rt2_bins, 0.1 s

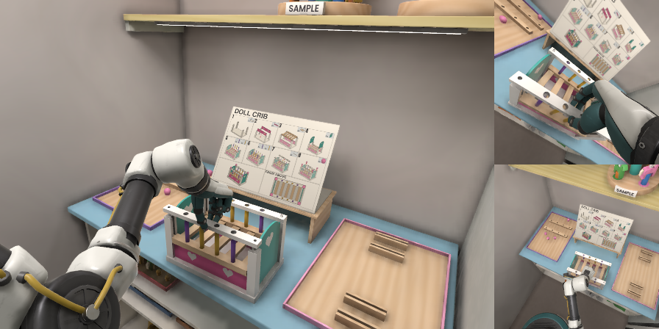R 465 -444 179, -1 -1 -100, 91 -42 0, 18, tips 15 29 124, 24 63 125, 7 63 126, -10 43 56, -22 41 51. Base. Camera -149 -585 601, 91 8 -40, 10 -99 3

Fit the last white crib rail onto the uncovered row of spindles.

0 128 128 127 128 128 128 247 128 128 128 128 128 128 128 128 128 128 128 128 128 128 128 128 128 128
